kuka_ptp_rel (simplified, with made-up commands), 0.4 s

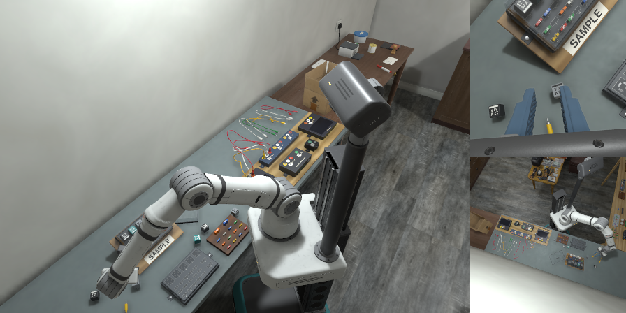R joints -22 48 88 -42 63 -35, 644 87 198, 9 -61 -79, -98 7 -16, 27. Torso joints 599. Base. Camera 314 731 1279, -9 -73 -68, -99 16 -4

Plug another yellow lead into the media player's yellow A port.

PTP_REL {A1 -3.34, A2 13.23, A3 -13.16, A4 -2.58, A5 5.71, A6 -3.86}
